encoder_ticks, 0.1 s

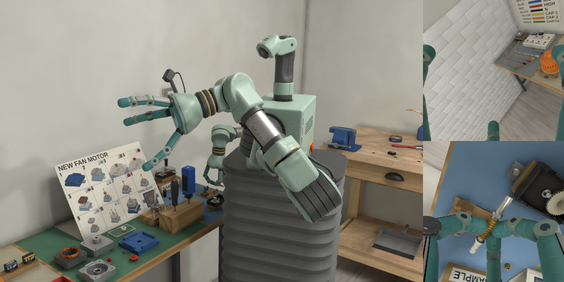R joints 37 60 -55 125 -154 107 128, 373 -299 68, 9 3 -100, 28 96 5, 5, tips 0 -17 133, 5 4 133, -7 4 133. L joints 101 128 -45 134 -135 95 -78, 204 619 565, 74 61 -29, 63 -77 0, 142, tips 0 82 147, 71 -41 147, -71 -41 147. Torso joints 450. Base. Camera -266 1358 793, 35 -89 -28, -93 -37 0
2467,2736,1425,3473,292,3267,3508,5,0,-17,133,5,4,133,-7,4,133,3197,3499,1541,3576,510,3128,1163,142,0,82,147,71,-41,147,-71,-41,147,450,0,0,2048

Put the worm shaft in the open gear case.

2500,2677,1355,3543,229,3389,3563,0,0,-13,130,0,0,129,-2,1,129,3196,3497,1541,3576,509,3129,1165,142,0,82,147,71,-41,147,-71,-41,147,450,0,0,2048
